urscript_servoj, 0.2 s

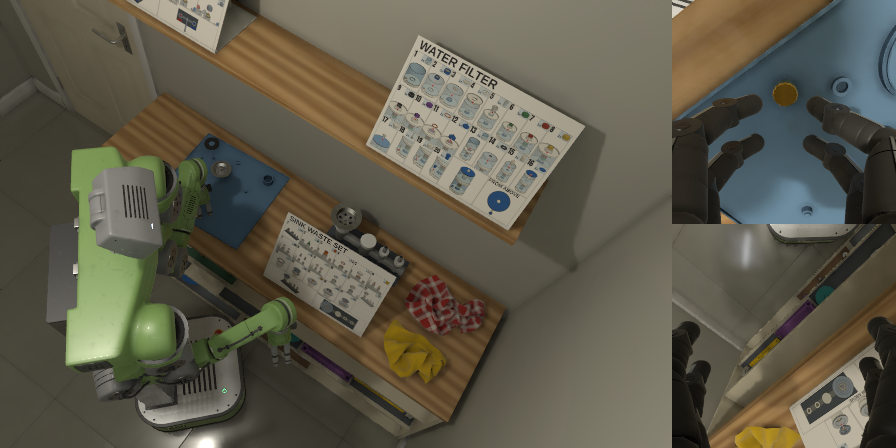R joints -11 -54 94 78 105 164 27, 362 -141 200, 1 0 -100, 0 100 0, 126, tips 18 -74 147, 18 74 147, -18 74 147, -18 -74 147. L joints 70 -38 44 103 126 140 -21, 164 434 62, 0 1 -100, -23 97 1, 34, tips 18 25 146, 18 -25 147, -18 -24 147, -18 25 147. Torso joints 777. Base. Camera 274 -549 1775, 19 43 -88, 97 -20 12
servoj([-0.1991, -0.9379, 1.6377, 1.3682, 1.8374, 2.8684, 0.4667]) # right
rq_move(0) # right
set_thumb([0.018, -0.074, 0.147]) # right
set_index([0.018, 0.074, 0.147]) # right
set_middle([-0.018, 0.074, 0.147]) # right
set_ring([-0.018, -0.074, 0.147]) # right
servoj([1.2262, -0.6637, 0.7661, 1.8043, 2.1947, 2.4457, -0.3663]) # left
rq_move(187) # left
set_thumb([0.018, 0.025, 0.146]) # left
set_index([0.018, -0.025, 0.147]) # left
set_middle([-0.018, -0.024, 0.147]) # left
set_ring([-0.018, 0.025, 0.147]) # left
set_torso([0.777])
set_base([0.000, 0.000, 0.0000])

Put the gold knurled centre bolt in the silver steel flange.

servoj([1.2247, -0.6536, 0.7472, 1.8035, 2.2085, 2.4271, -0.3510]) # left
rq_move(198) # left
set_thumb([0.018, 0.021, 0.146]) # left
set_index([0.018, -0.019, 0.147]) # left
set_middle([-0.018, -0.019, 0.147]) # left
set_ring([-0.018, 0.020, 0.147]) # left
set_base([0.000, 0.000, 0.0002])
